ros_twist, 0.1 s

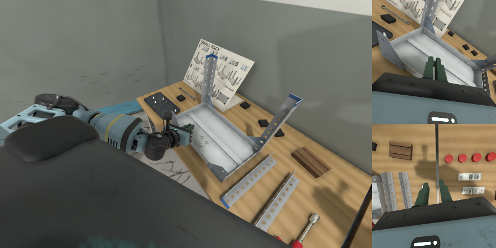R 407 -420 237, 32 -10 -94, -27 -96 1, 26. L 488 205 109, 91 -15 -39, -8 -98 19, 6. Base. Head 28 49. Camera 133 37 575, 58 31 -75, 47 -88 0

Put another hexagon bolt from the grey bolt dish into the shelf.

right_twist: {linear: {x: 0.000, y: 0.000, z: 0.000}, angular: {x: 0.00, y: 0.00, z: 0.00}}
right_gripper: {position: 0.026}
left_twist: {linear: {x: 0.031, y: -0.070, z: -0.128}, angular: {x: 0.48, y: 0.51, z: -0.25}}
left_gripper: {position: 0.000}
cmd_vel: {linear: {x: 0.000, y: 0.000}, angular: {z: 0.00}}
head: {pan: 0.00, tilt: 0.00}
